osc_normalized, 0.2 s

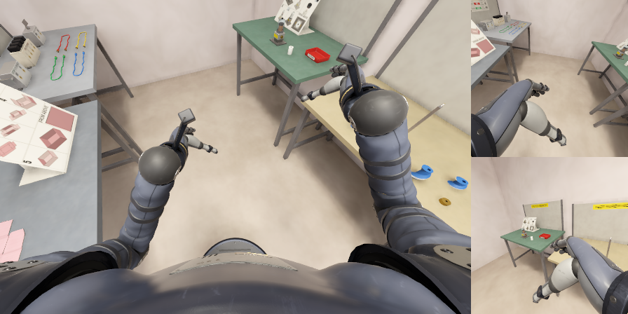R 527 -246 433, 71 31 -63, 60 -74 30, 96, tips 15 -12 123, 21 106 124, 4 106 125, -13 107 122, -28 104 102. L 448 96 296, 43 -53 -73, -73 -68 6, 96, tips 15 12 123, 21 -106 124, 4 -106 125, -13 -107 122, -28 -104 102. Base. Camera 121 -3 702, 54 -1 -84, -2 -100 0

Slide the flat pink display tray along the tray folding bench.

[0.000, 0.000, 0.000, 0.000, 0.000, 0.000, -1.00, 0.000, 0.000, 0.000, 0.000, 0.000, 0.000, 0.000, 0.000, 0.000, 0.000, 0.000, 0.000, 0.000, 0.000, 0.000, 0.000, 0.000, 0.000, 0.000, 0.000, 0.000, -1.00, 0.000, 0.000, 0.000, 0.000, 0.000, 0.000, 0.000, 0.000, 0.000, 0.000, 0.000, 0.000, 0.000, 0.000, 0.000, 0.142, 0.008, 0.199]
